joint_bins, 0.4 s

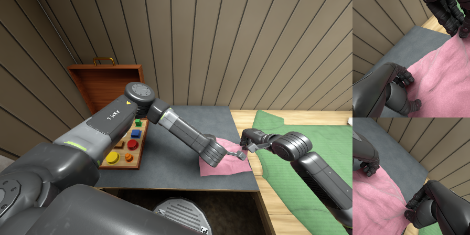R joints 29 47 -39 117 41 -68 23, 446 -184 899, 3 3 -100, 90 43 3, 0, tips 14 34 123, 19 46 124, 4 45 124, -13 47 121, -28 49 109. L joints 80 7 -113 106 36 -87 119, 397 -36 855, 4 0 -100, -99 -12 -4, 44, tips 16 -17 125, 21 -76 126, 4 -77 125, -13 -77 122, -28 -79 109. Torso joints 343. Base. Head 18 48. Camera 72 22 1432, 63 21 -75, 31 -95 -1

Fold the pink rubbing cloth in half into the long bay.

128 128 128 128 128 128 128 0 128 128 128 128 128 128 128 128 128 128 128 128 128 128 128 124 127 126 124 125 131 127 117 128 128 128 128 128 128 128 128 128 128 128 128 128 128 128 128 128 128 128 128 128
